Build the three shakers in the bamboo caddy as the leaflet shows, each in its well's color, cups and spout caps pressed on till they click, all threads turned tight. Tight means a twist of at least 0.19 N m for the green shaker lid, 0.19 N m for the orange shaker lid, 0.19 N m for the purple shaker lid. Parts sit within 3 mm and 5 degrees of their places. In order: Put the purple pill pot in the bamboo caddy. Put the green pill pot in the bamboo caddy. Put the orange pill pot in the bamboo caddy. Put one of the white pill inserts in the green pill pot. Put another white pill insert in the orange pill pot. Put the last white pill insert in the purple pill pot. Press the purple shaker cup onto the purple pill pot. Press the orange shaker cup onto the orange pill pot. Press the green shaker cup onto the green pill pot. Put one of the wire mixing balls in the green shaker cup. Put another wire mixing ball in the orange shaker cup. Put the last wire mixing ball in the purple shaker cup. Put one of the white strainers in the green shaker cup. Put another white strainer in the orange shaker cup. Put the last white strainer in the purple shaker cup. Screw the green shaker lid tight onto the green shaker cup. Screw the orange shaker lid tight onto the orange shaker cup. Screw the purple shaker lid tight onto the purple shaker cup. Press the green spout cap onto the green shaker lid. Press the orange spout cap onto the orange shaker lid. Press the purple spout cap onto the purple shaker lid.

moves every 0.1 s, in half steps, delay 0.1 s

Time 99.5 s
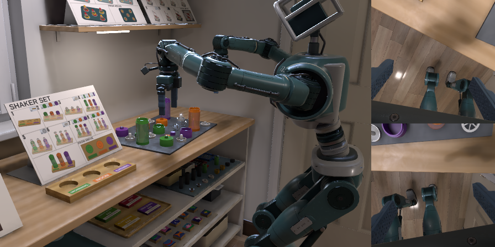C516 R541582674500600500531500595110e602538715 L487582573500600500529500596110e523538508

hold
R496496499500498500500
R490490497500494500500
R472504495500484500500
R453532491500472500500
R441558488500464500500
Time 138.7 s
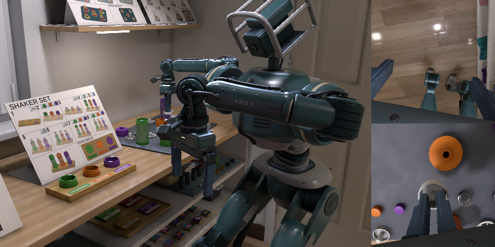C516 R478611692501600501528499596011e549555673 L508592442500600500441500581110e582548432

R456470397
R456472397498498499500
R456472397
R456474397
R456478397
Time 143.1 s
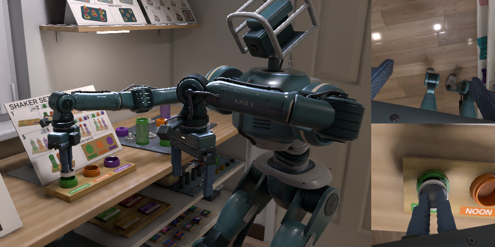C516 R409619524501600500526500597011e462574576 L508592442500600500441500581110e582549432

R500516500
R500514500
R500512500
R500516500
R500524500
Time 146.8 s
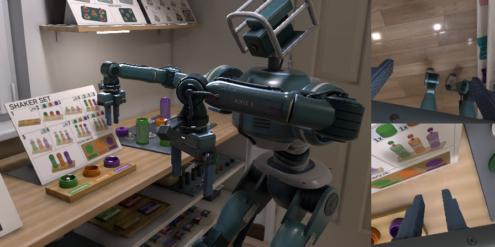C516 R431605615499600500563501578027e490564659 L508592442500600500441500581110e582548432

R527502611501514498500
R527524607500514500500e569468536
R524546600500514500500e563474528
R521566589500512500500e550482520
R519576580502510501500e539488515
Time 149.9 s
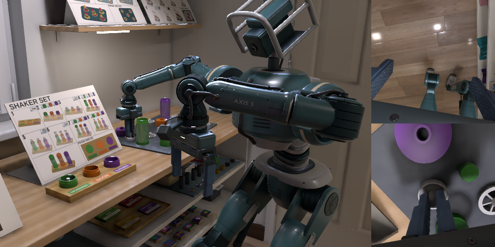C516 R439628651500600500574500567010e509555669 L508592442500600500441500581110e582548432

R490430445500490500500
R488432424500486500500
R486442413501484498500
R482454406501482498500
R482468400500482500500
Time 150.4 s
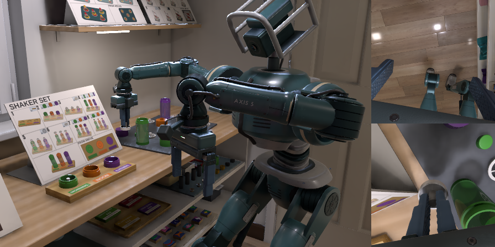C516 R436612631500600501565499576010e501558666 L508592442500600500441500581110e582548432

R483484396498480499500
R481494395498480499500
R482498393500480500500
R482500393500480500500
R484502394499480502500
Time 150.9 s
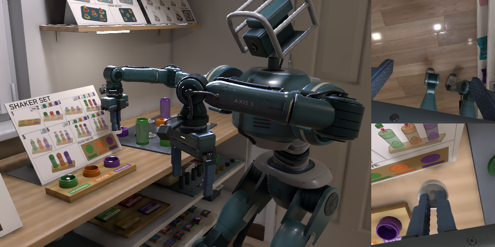C516 R432610603501600501550499586010e484567655 L508592442500600500441500581110e582548432

R481502395498480501500
R483502396500480500500
R484504394500480500500e443522420
R484502394499480502500e448510417
R481502395499480502500
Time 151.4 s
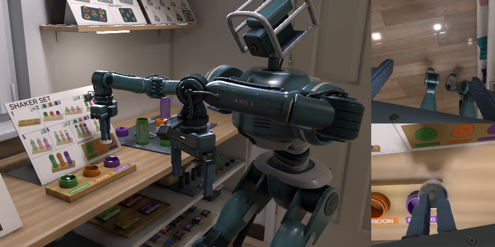C516 R427610575501600501534499594010e469574634 L508592442500600500441500581110e582548432

R481504395500480500500
R483506396498482499500
R482514398499482502500
R484524406499482502500
R490534439500488500500
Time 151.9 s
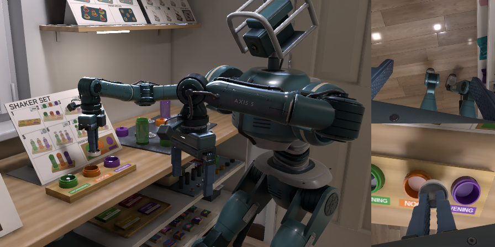C516 R423613548501600501517499599010e461577610 L508592442500600500441500581110e582548432

R496536476
R499524498
hold
R500500500
hold
hold
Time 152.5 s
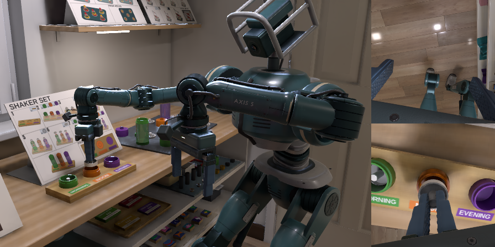C516 R422618545501600501515499599010e460579607 L508592442500600500441500581110e582548432

hold
hold
R501500502
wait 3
R498504499
R498508499
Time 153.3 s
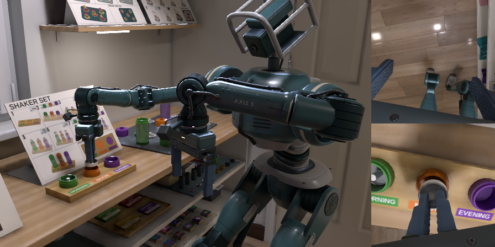C516 R422618546501600500515499599010e461579608 L508592442500600500441500581110e582548432

R498514499
R500514500
R500514500
R500512500
R500518500
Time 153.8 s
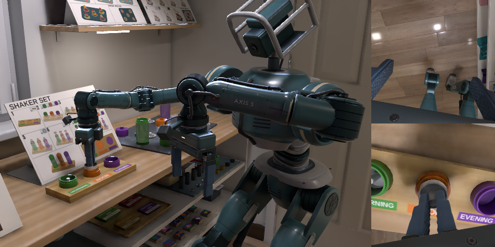C516 R422622546501600501515499599010e461580608 L508592442500600500441500581110e582548432

R500524500
R500530500
R500530500
R500524500
R500514500
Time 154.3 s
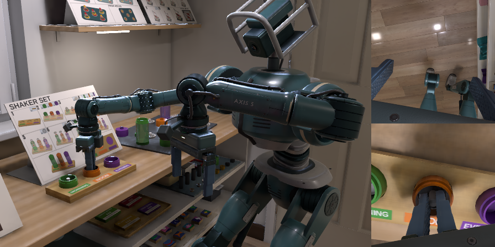C516 R422629545501600501515499599010e461583608 L508592442500600500441500581110e582548432

hold
hold
hold
R500500500500498500510
R500500500500498500508
hold
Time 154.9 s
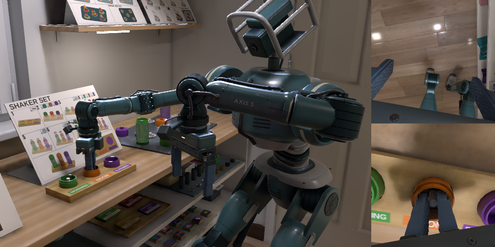C516 R422630546501600501514499599019e462584608 L508592442500600500441500581110e582548432

hold
R500492500
R500476500
R511462513
R533458538e508482554
R549466563e516484579
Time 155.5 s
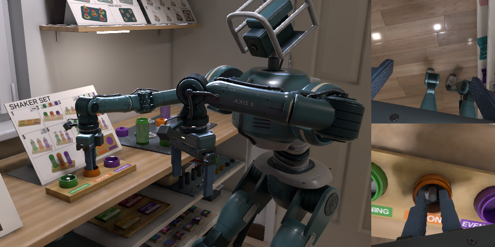C516 R424624547500600500514499599018e462581613 L508592442500600500441500581110e582548432

R560480575498500499500e526488594
R566494578e534486596
R567498581e541484594
R566498583501498498508
R566500583
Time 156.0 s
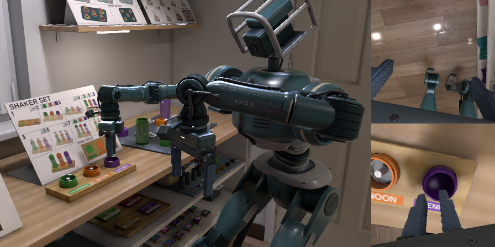C516 R440620568499600500514500599019e471577638 L508592442500600500441500581110e582549432

R567500581
R567498581
R567498581501498498500
R565498580
R565500580
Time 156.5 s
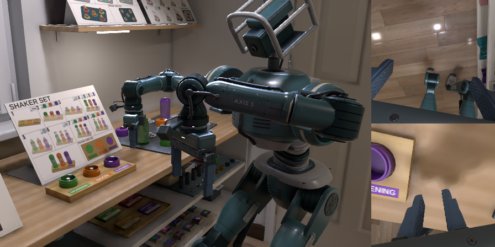C516 R457620589499600500512500599026e490565659 L508592442500600500441500581110e582549432

R565500580
R556498569e594448542
R540498550
R523500529
R509500513501498498500
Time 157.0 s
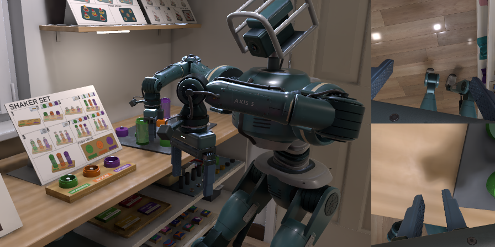C516 R471619606500600500512500599026e510553669 L508591442500600500441500581110e582548432

R501500502
R498500499500500500500
hold
R500500500 B498499495
B492496482
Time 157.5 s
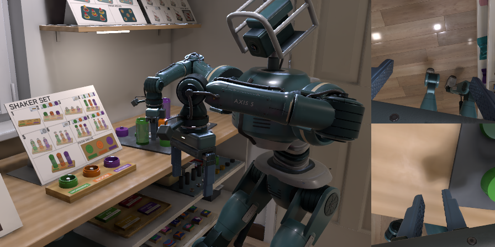C516 R471619607500600500512500599026e511552670 L508592442500600500441500581110e581548432

B485492464
B478489448
B475488439
B474488438
B477489444
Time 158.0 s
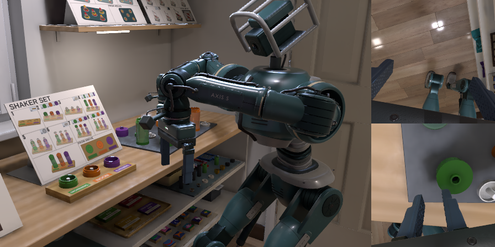C516 R486620634500600500528500596026e539552691 L496591465500600500456500590110e564548444

B483491458
B491495476
hold
hold
hold
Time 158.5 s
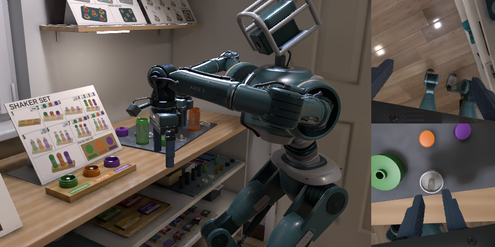C516 R498620649500600500538500592026e553552699 L489592480500600500465500594110e558548450

hold
hold
hold
R499514502
R497528503
